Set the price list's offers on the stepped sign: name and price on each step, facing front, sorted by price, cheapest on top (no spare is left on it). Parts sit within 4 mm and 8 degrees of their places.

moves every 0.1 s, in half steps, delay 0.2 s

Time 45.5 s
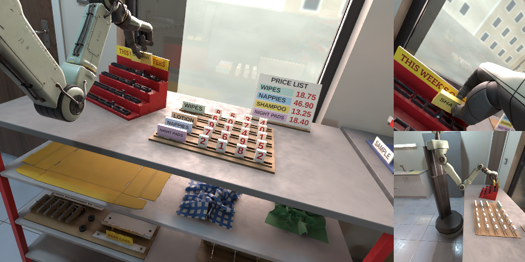C527 R449549503517595528550467580000t519544649i522571650m508554578r487550569e417569403

R415512565502508501500
R426512560502506501500
R438512552500504500500
R454510539
R470506527
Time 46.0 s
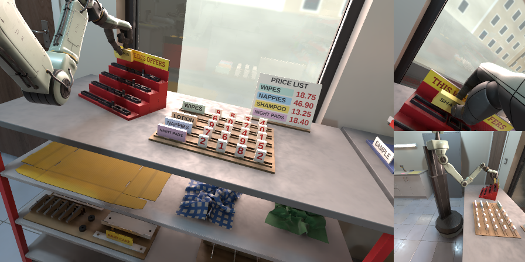C527 R427553520519595526556468576000t519544649i522571650m508554578r487550569e404564412

R487502512502500501500
hold
R501500498t502506498i500495499
hold
R502502501
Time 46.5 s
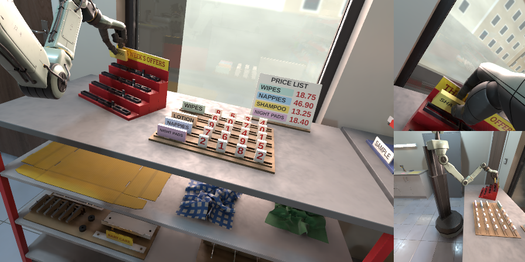C527 R421554525519595526557468576000t519544649i522571650m508554578r487550569e400561416

R508510507498506504500
R512518513495510507500
R509522510496506505500
R503526503
R500526500
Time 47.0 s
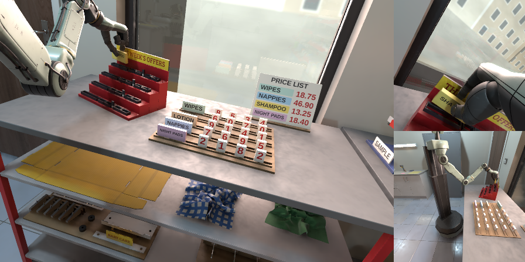C527 R422557527518596523561471574000t520544648i521571650m508553578r487550569e401560417

R500522500
R500520500
R502520501
R502512501
hold
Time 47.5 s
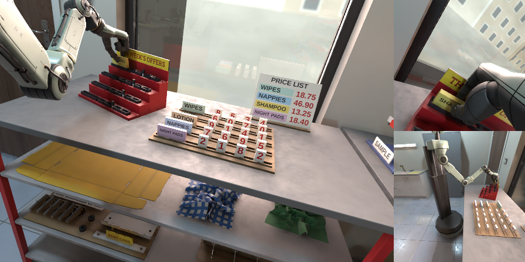C527 R422564527517596523561471574000t520544648i521571650m508553578r487550569e401561415

hold
R503492499
R503480499
R502472501
R500470500t500505499i501493498
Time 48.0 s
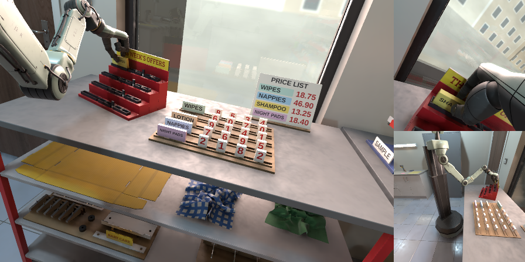C527 R423563527517596523561471574000t521544648i521571650m508553578r487550569e401561415

R498480499
R498492499500502500500
hold
hold
R502506501497498507500
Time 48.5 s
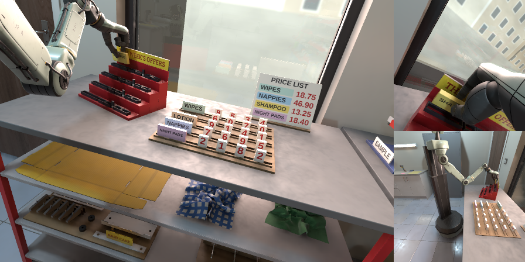C527 R423558527517596523562471573000t520543649i521571650m508553578r487550569e401559417

R502514501497496514500
R502518501498496510500
R503520499498498504500
R500522500
R500520500
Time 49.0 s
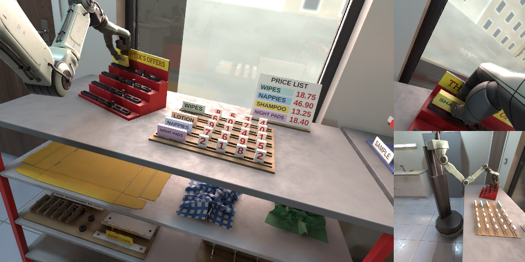C527 R423561528511597521562477575000t520543649i521571650m508553578r487550569e403559418

hold
R501504503
hold
hold
Rt500503499i500497499
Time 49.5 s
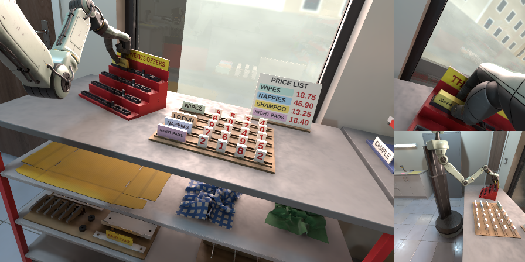C527 R423565527511597521562477575000t520543649i521570650m508553578r487550569e403561416

Rt500499500i500499500
Ri500501500
hold
Rt500499500i500502500
hold
Rt500496500i499505500
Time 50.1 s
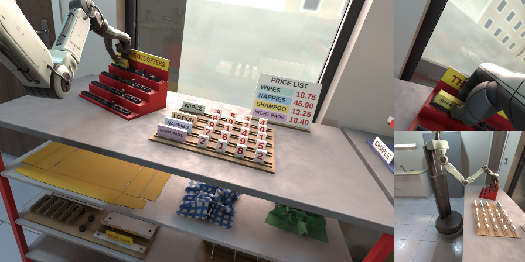C527 R423565527511597521562477575001t520542649i521570650m508553578r487550569e403561416

Rt500497500i499506500
hold
Ri499506500
R503488503i499506500
R502472501i499507501
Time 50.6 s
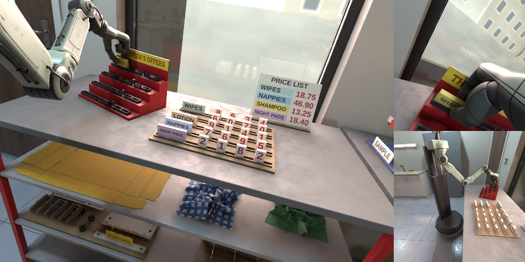C527 R422565527511597522562476575006t520538649i521572649m508553578r487550569e403561416

R507450492
R515434478
R529434460499498502500t500497500i499504500m500500502r500499504
R545440443500496500500i500499500m500501505r500499507
R558452431501494498500t500497500m500499508r500498507
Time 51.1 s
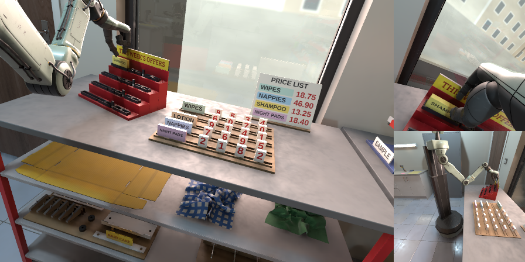C527 R424554524511597522562476575009t520538649i520579650m508553578r487550569e403559418

R571468427499494497500m500500505r500499506
R581484429498494499500
R587498434500494500500m500500503r500500502
R590506438501494498500m500500503r500500501
R591512440501494498500
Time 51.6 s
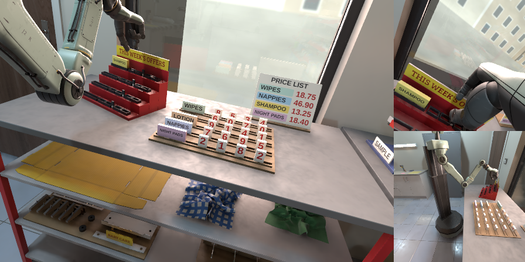C527 R443544505510597524557475578012t519535649i520578650m508553585r487548579e413563413

R593518443501494498500m500500502
R593520447501494498500
R594524450501492498500
R594526450501492498500
R593526452501494498500
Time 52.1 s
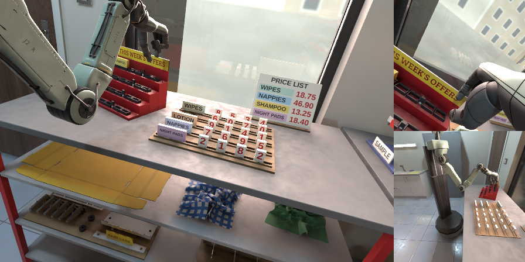C527 R468549489511596526551473581012t519535649i520578650m508553589r487548579e426569400

R593526452501494498500
R593530452501492498500
R592530454502492496500
R594530454503494497500
R594530454503494499500
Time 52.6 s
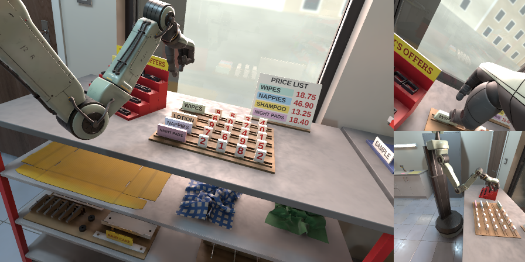C527 R494556475510596527544471585012t519535649i520578650m508553589r487548579e437571388

R592530454501492498500
R592530454502492496500
R594532454502494496500
R594532456501494498500
R592530455501494498500
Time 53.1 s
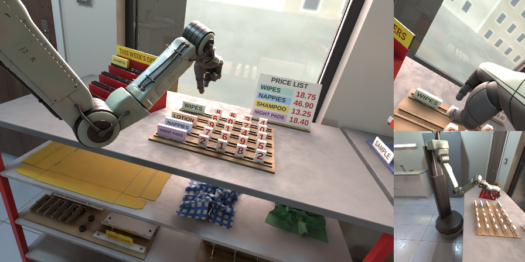C527 R519565463510595530537469587012t519535649i520578650m508553589r487548579e448570380

R592530454501494498500
R594530456502494496500
R594532456502496496500
R592532455501496498500
R592530455501496498500
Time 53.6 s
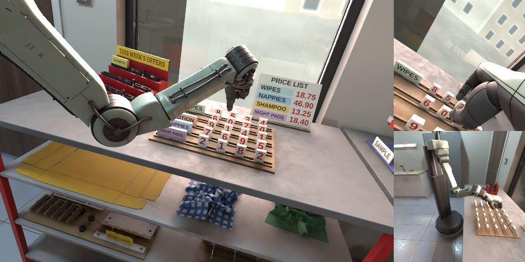C527 R545574450510595531531467589012t519535649i520578650m508553589r487548579e461564374

R586528459501496498500
R575526464501496498500
R560520470
R541514478
R524508488
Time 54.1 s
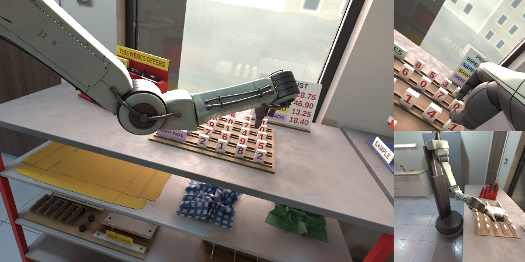C527 R569582439509594533527466590012t519535649i520578650m508553589r487548579e477552370

hold
hold
hold
hold
R499518502
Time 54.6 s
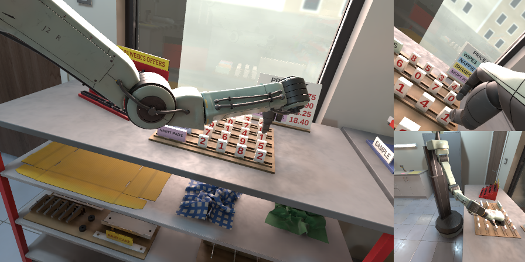C527 R573583436509594533527466590012t519535649i520578650m508553589r487548579e481547369

R501534503
R501538503
R500532500t500502500i500498500
R498524499t500505500i501495500
R498514499t500505500i501494500
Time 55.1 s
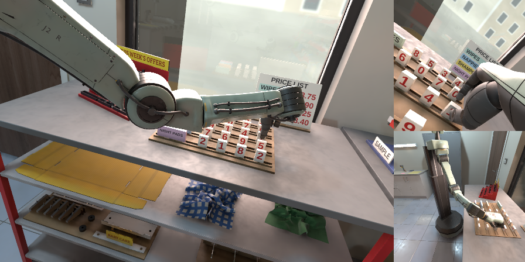C527 R573590437509594532527466590012t519535649i520578650m508553589r487548579e481547369

R500506500t500505500i501494500
Rt500505500i500495500
Rt500505500i501495500
Rt500502499i500497499
R500498500t500505498i501494498m500500498r500500498
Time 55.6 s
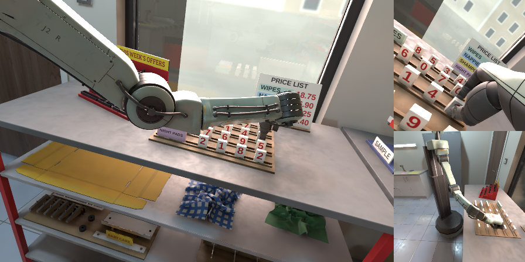C527 R573593437509594533527466590002t520541649i521571651m508553589r487548579e481548369

R499484502t500506498i501494498m500499496r500500496
R499464502t500508498i501494498
R496442505m500500496r500500496
R489424511500502500500t501507498m500500496r500500497
R473414519500504500500m500500496r500500497
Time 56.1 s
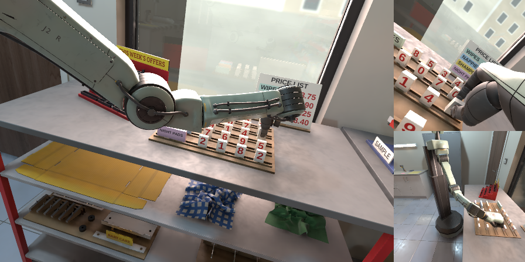C527 R573587437509594533527466590000t519541649i522569650m508552585r487548576e481548369

R456414528500504500500m500500496r500501497
R440422536500506500500
R428434540499506502500m500501497r500501498
R420444543499506502500
R415452545500506500500r500502499
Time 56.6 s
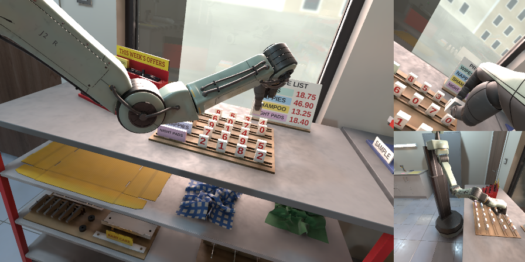C527 R562565444512594532531466589000t519541649i522569650m508553580r487549571e476552372

R410460545502506501500
R408464545501506503500
R406470546499506502500
R406474546499506502500
R404478545499506502500
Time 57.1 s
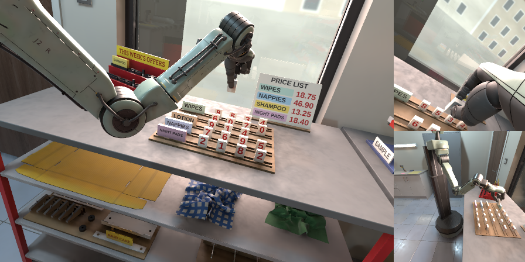C527 R538553456513594531537466586001t519541649i522569650m508553578r487551570e464561379

R404480545500506500500
R404482545500506500500
R404484545499506502500
R404486545499506502500
R404488545500506500500
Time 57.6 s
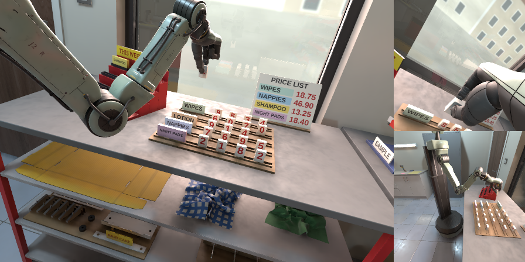C527 R511547469515594530543466584001t519542649i522569650m508553578r487551570e451566386

R401490546500508500500
R403492547499506502500t502507498
R402496549499506502500
R404498549499506502500
R404500549500506500500
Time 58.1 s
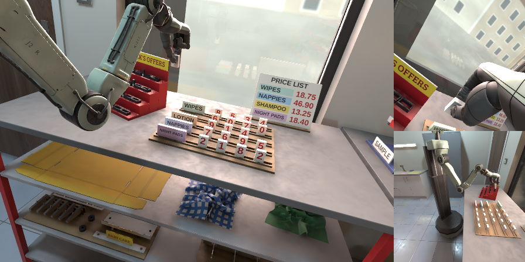C527 R484544482517594529549467581000t520542649i522569650m508553578r487551570e437569395

R405504552500506500500
R408510555500506500500
R411514559500504500500
R417522561500504500500
R424528564500504500500
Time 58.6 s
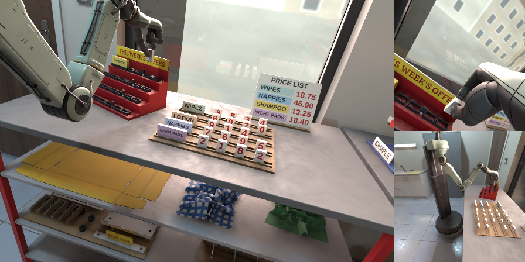C527 R459546497518594528554467578001t520542649i522569650m508553578r487551570e422568403

R436532560500504500500
R450532553
R466526540502502501500
R478516528
R490508513
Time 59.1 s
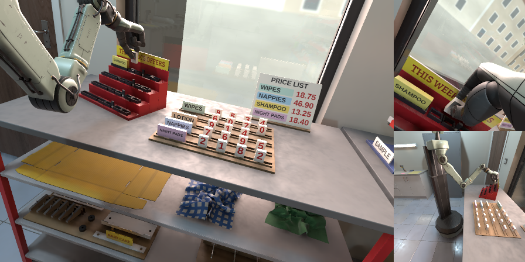C527 R441554513519595526557468576001t520541649i522569650m508553578r487551570e411566408

hold
hold
hold
hold
R500518500501500498500
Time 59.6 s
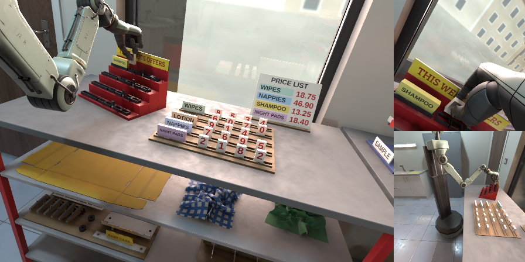C527 R439555516519594527557467575001t520541649i522569650m508553578r487551570e409566409

R500534500502502496500
R498536499
R500526500
R502520501
R502518501
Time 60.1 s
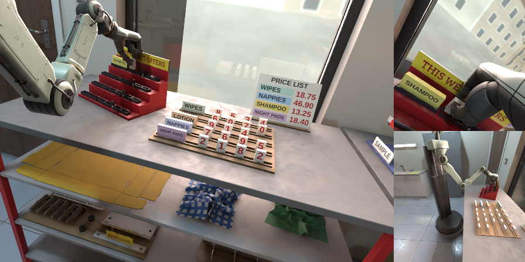C527 R439562516521594527557466575001t520541649i522569650m508553578r487551570e408568406

R502512501
hold
hold
Rt501505499i500496499
Rt500502500i500499500
Rt500499500i500501500
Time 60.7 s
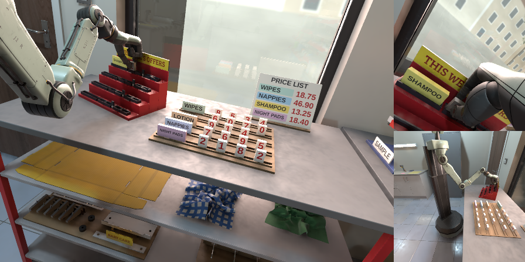C527 R439565516521594527557466575000t520542649i522569650m508553578r487551570e408569404

hold
Rt500499500i500501500
Rt500499500i500501500
Rt500497500i499503500
Rt500497500
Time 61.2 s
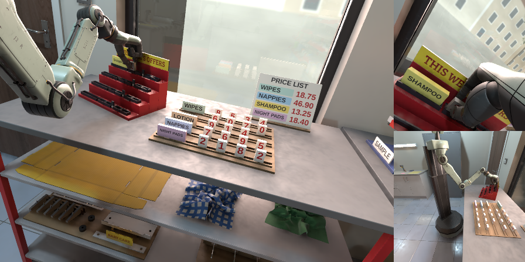C527 R439565516521594527557466575003t520540649i522571650m508553578r487551570e408569404

Ri499503500m500500502r500499503
Ri500502500m500498505r500498506
R499498497m500498506r500499506
R500484496i500501500m500498505r500499506
R501466492m500499504r500499504
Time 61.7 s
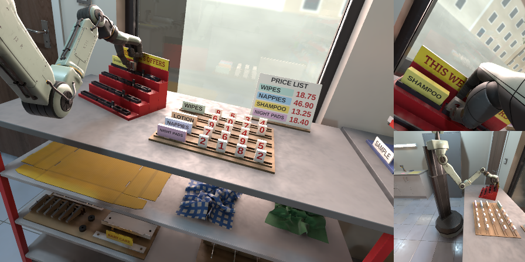C527 R439565516521594527557466575007t519537649i521574650m508553580r487550573e408569404

R506444481m500500503
R516432466499498497500t500499500i500501500
R536432450499494497500t500498500i499503500m499501502r500500501
R553442439498494499500t500498500
R570458436498494499500m500501502
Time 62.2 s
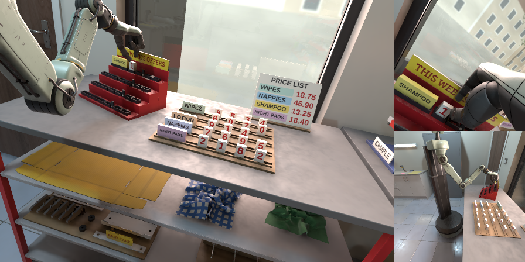C527 R441554512522594527556465575007t519537649i521575650m509551587r487549579e409568407

R582474436498492499500
R591490442497492497500
R597500449497494497500
R600512457497492497500
R600518461499492497500
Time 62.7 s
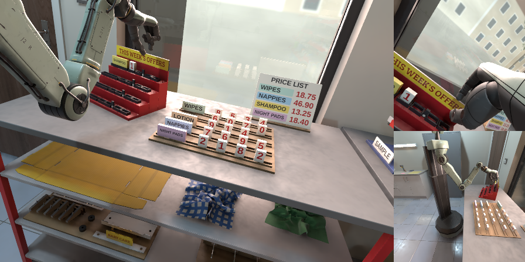C527 R460544495522594528550465579011t519535649i520578650m508552589r487549580e421569403

R602524468499492497500
R602528473499492497500
R602532477499492497500
R602534479499492497500
R601536481500492496500
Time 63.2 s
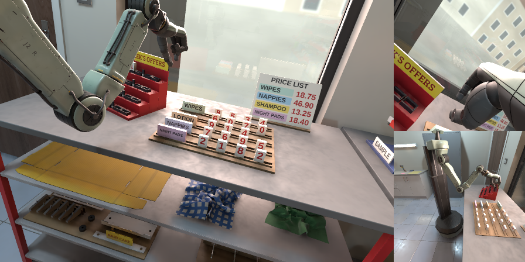C527 R488549484522594528543465584011t519535649i520578650m508552589r487549580e435570394

R600540483500492496500
R597542484499492497500
R597542486499492497500
R598542488500492496500
R600544489500492496500
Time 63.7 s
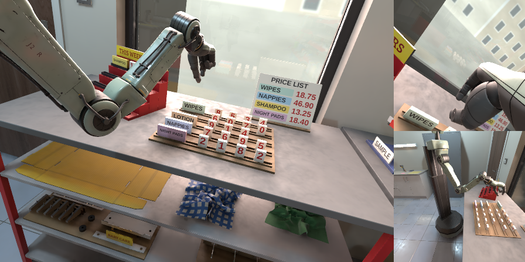C527 R516560479521594528535466587011t519535649i520578650m508552589r487549580e447568388

R600544489500492496500
R595544489499494497500
R593544490499494497500
R588542491500494496500
R581538492500496496500
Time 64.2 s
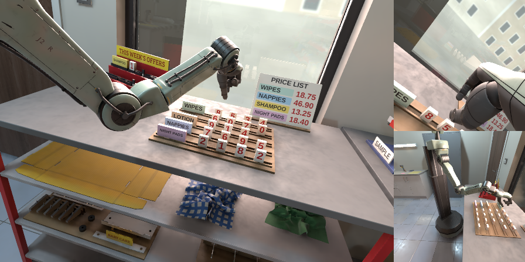C527 R543572475521593529527466590011t519535649i520578650m508552589r487549580e461560386

R574534493499496497500
R557528497
R538520498
R517510500
hold
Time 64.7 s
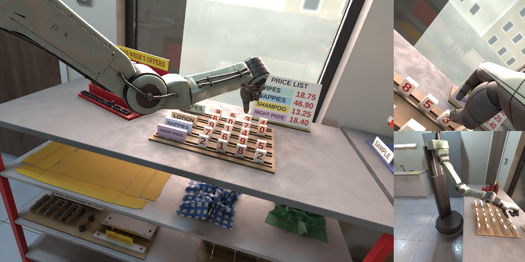C527 R565582472521593529522466591011t519535649i520578650m508552589r487549580e475547387

R499500502
hold
R500502500
R499514502
R501530503
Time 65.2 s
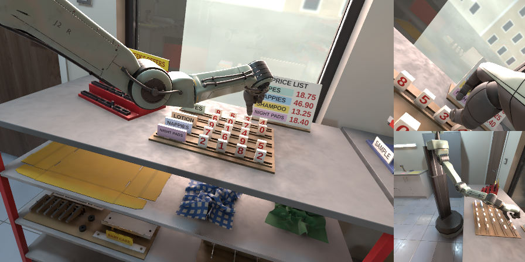C527 R567583472522593529522466591011t519535649i520578650m508552589r487549580e477545387

R501536503
R499534502t500502500i500498500
R500526500t500505500i501495500
R500516500t500506500i501494500
R500506500t500505500i501494500
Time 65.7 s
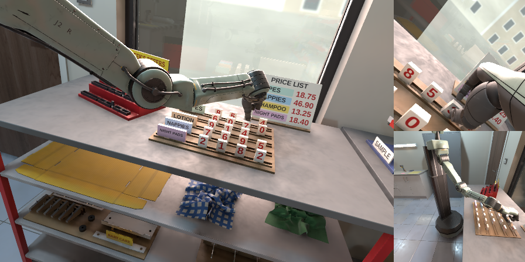C527 R567591473522593529522466591010t519536649i521577650m508552589r487549580e477545387

Rt500505500i500494500
Rt500500499i500494500
Rt500503499i500497499
Rt501508497i501494497m500500497r500500497
R500486500i501496498m500500496r500500496
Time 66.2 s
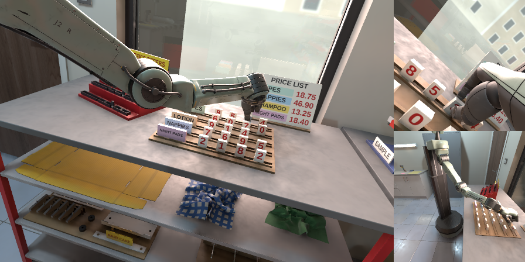C527 R567592473522593529522466591002t519540649i521570651m508552589r487549580e477544388

R498468499t501508498i501494498m500500496
R494446500m500500496r500500497
R488428497500502500500m500500496r500500497
R475420498500504500500m500500496r500500497
R460420499500506500500m500500496r500501497
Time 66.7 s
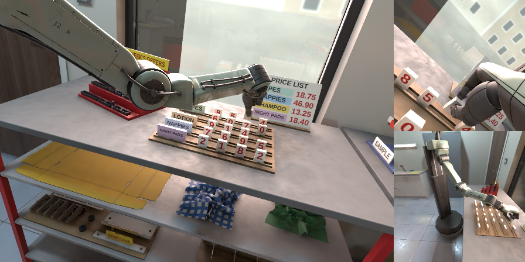C527 R567584473522593529522466591000t519542648i522569650m508552584r487549575e476545387

R445424501500506500500
R432430502499506502500m500501498r500501497
R420436504497506501500
R411444507497506501500
R404450508499508502500
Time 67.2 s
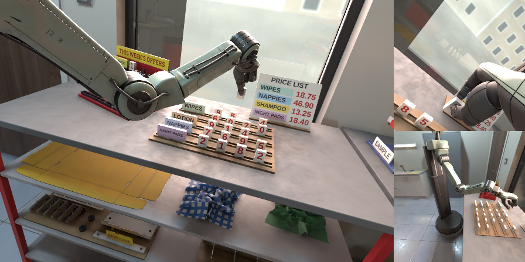C527 R552563473524593528528466590000t519542648i522569650m508553579r487550570e469553387

R400456511499508502500
R400462513499508502500
R397468514499508502500
R396470518499508502500
R395472520497508501500
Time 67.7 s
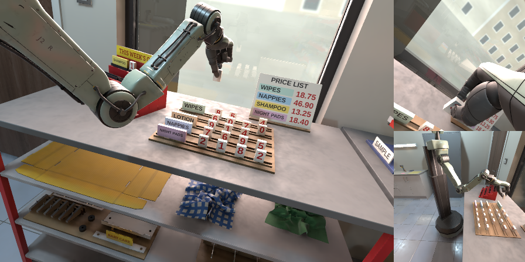C527 R526550475526593526535466587000t519542648i522569650m508553578r487550569e456561390

R394476521497508501500
R395478524500508500500
R396482527500508500500
R395486529497508501500
R396488533497508501500
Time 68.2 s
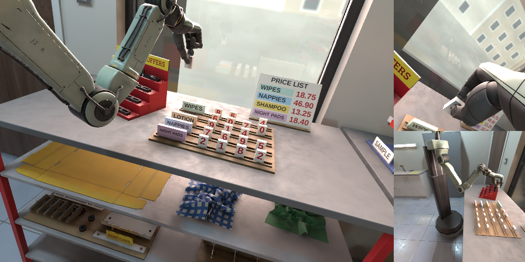C527 R497543481528593523542466584000t519542648i522569650m508553578r487550569e442566396

R398492538499508502500
R400498543499506502500
R403506547500506500500
R410520552500506500500
R416534557500506500500
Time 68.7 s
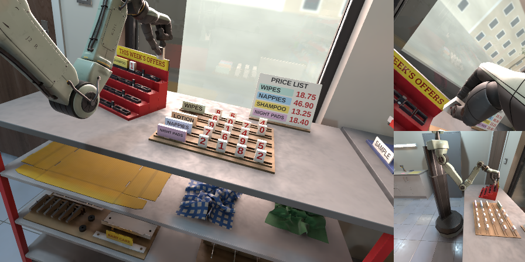C527 R469541492529593521549467581000t519542648i522569650m508553578r487550569e426566404

R429542557500506500500
R447546552
R463542543500502500500
R476534531
R486522518
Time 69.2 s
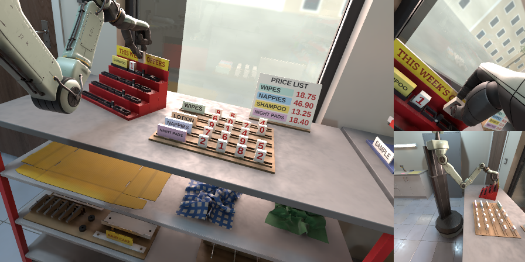C527 R450552507530594519553467578000t519542648i522569650m508553578r487550569e413566408

hold
hold
hold
hold
R501518498505502498500
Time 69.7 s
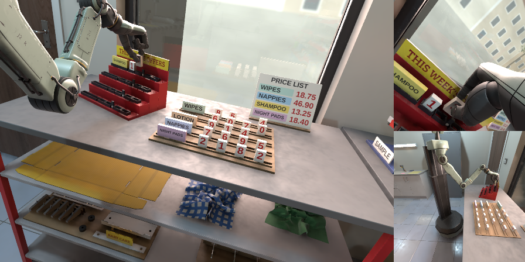C527 R447555510530593519553467578000t519542648i522569650m508553578r487550569e411567408

R502536496510502497500
R500536496
R501526498503500499500
R502522501
R501520503
